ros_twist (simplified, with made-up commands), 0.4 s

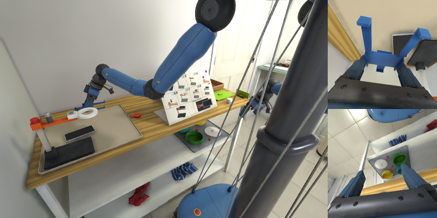R 226 -208 42, 35 0 -94, 0 100 0, 94. L 460 718 132, -1 56 -83, -100 -4 -1, 80. Base. Camera -391 513 538, 83 -24 -50, -29 -96 -1

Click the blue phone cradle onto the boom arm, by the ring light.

right_twist: {linear: {x: 0.000, y: 0.000, z: 0.000}, angular: {x: 0.00, y: 0.00, z: 0.00}}
right_gripper: {position: 0.094}
left_twist: {linear: {x: -0.155, y: 0.019, z: 0.171}, angular: {x: -0.04, y: 0.00, z: 0.12}}
left_gripper: {position: 0.070}
cmd_vel: {linear: {x: 0.000, y: 0.000}, angular: {z: 0.000}}
